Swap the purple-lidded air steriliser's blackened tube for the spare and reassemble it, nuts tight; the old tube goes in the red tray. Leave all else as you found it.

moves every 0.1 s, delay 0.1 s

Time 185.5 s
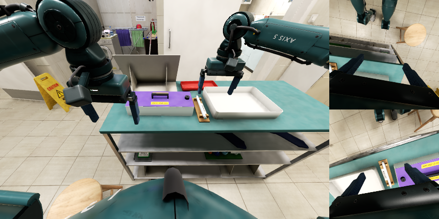C541 R552561340500600500400500508110e602518285 L466557299500600500400500506110e393520290

hold
B501499502
B503495507
B506489515
B509484522
B512479529
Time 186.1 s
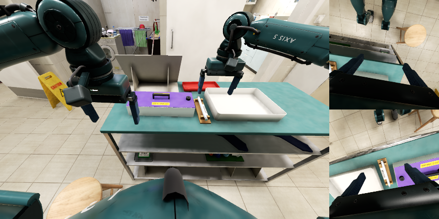C541 R552561340500600501400500508110e602518284 L466557299500600500400500506110e393520291

B515475535
B517472540
B519470543
B521467547
B521466549
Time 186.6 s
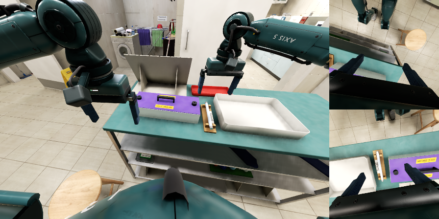C541 R552561340500600501400500508110e602518282 L466557299500600500400500506110e393520291

B521465549
B521466549
B521467548
B520468545
B518471541
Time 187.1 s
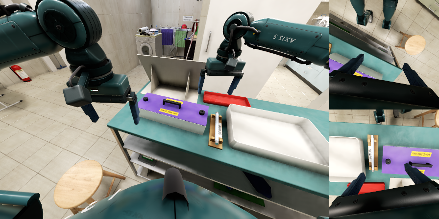C541 R552561340500600500400500508110e601518282 L466557299500600500400500506110e393520291

B516474537
B513478531
B510482525
B507488518
B505493512
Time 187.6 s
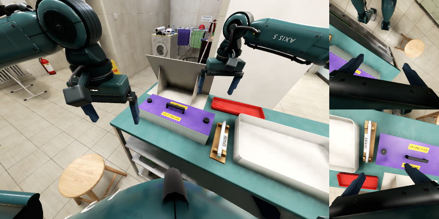C541 R552561340500600500400499508110e602518284 L466557299500600500400500506110e393520290

hold
hold
hold
hold
hold
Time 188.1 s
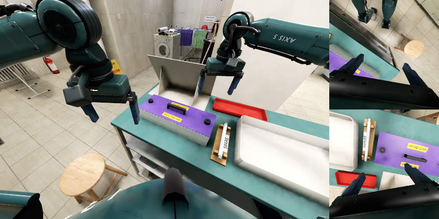C541 R552561340500600501400500508110e602518285 L466557299500600500400500506110e393520290

R500502499500519500460 L501502506500513500460
R500504498500538500460 L503504512500525500460
R500504498500543500460 L504506518500529500460
R500505498500544500460 L505507521500530500460
R499506497500544500460e501494497 L505508523500529500460
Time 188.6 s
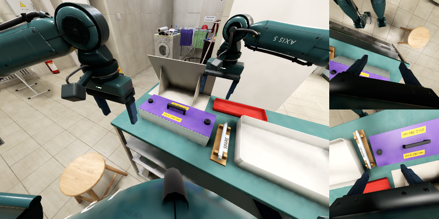C541 R552562339500600501418499558085e603518285 L467559305500600500409500541084e395523292

R499506497500544500460e501494497 L505508525501530500460
R500506497500544500464 L505508525501530500464
R500507497500544500500 L506508525500530500500
R500507497500543500500 L506508525501529500500
R499507496500544500500 L506509526501529500500e510503507
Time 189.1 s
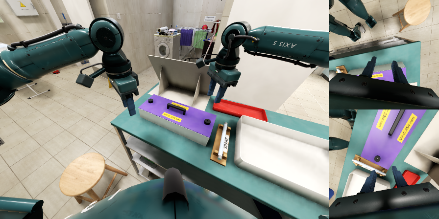C541 R552566337500600500490500599040e603516283 L470564319500600499446501584039e400529297

R499508495500544500500 L505509526500529500500
R500509496500544500500 L505508525501530500500
R500509496500544500500e500496498 L505508525501530500500
R499509495500544500500e500495498 L506508525501529500500
R499509496500544500500e500497499 L506508525501529500500
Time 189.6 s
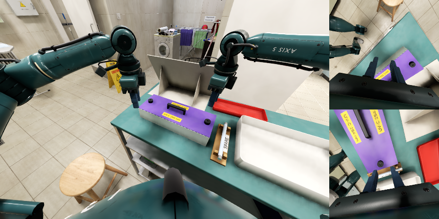C541 R551571335500600500568500574035e604515282 L473568333500600500500500600035e406531301

R500509496500544500500e501497498 L505508526501530500500
R500508496500544500500 L505509525500530500500
R499507496500544500500 L506509525500530500500
R499507496500544499500 L506508526501530500500
R500507497500544499500 L505508526501529500500
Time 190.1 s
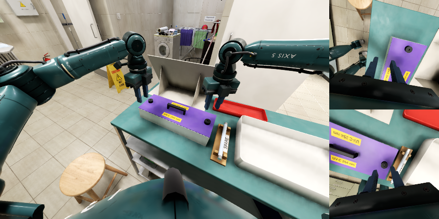C541 R551575333500600500600500498035e605514281 L476573347500600499554501584035e415534305

R500506497500545500500e499494498 L505508526501530500500
R500506497500544500500 L506508525501530500500
R499506497500544500500 L506508525501530500500
R499505498500544500500 L505508524501529501500
R500505498500544500500 L505507522501530501500e520497504
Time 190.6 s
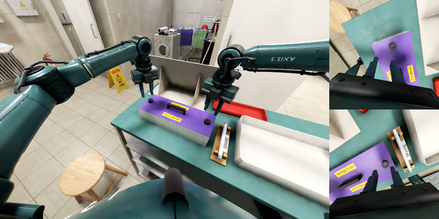C541 R551579331500600500564500423035e604511281 L479578361500600500591500542035e425535309

R500504498500543500500 L504506519501530500500
R500503498500544499500 L503504516500530500500
R499503498500541499500e495492499 L502504512500527500500
R499502499500525500500 L501502506501517500500
R500500500500509500500 L500500502
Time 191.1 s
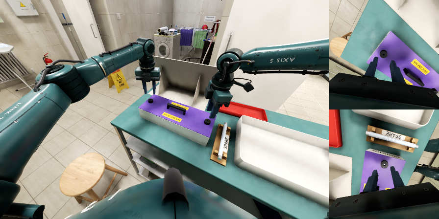C541 R550581330500600500495500400035e603508280 L481581369500600499600500493035e435535311

hold
hold
hold
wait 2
R500515499 L499510500
R500529499500501501500 L498520500
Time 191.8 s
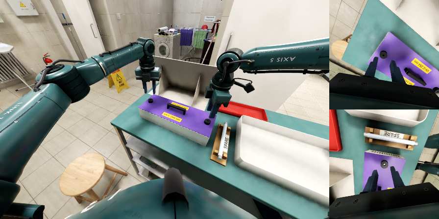C541 R550581330500600500487500401035e603508280 L481581370500600500599500488035e436535311

R501531499 L498524501
R501526499 L500522500
R500515499 L500520499
L500516500
R500500500 L500509500
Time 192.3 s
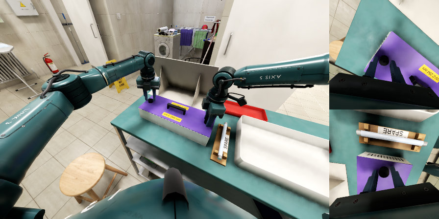C541 R551594330499600500486500401035e603513283 L480593370500600500599500488035e434541311

R500500500
hold
L500500500499500500500
hold
hold
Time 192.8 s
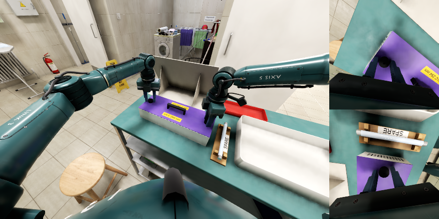C541 R551594330499600500486500401035e603513283 L480595370500600499599500488035e435542311

hold
R500500500500500500481 L500500500500500500481
hold
hold
hold
R500500500500497500500 L500500500500497500500
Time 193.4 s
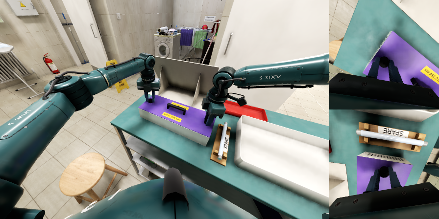C541 R551594330499600500486500401025e603513283 L480595370500600499599500488025e435542311

R500500500500478500500 L500500500501478500500e499496501
R500500500500458500500 L500500500501459500500
R500500500500450500500e502504501 L500500500500451500500
R500500500500449500500 L500500500500449500500
R500500500500449500500 L500500500501449500500
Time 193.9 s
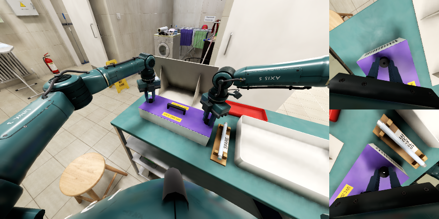C541 R551595330500600500547500412025e604516283 L480595370500600499588500547025e435542311

R500500500500449501500 L500500500501450500500
R500500500500449501500 L500500500501450500500
R500500500500449501500e503505499 L500500500501449499500
R500500500500449501500 L500500500501449499500e499500501
R500500500500449501500 L500500500501450500500
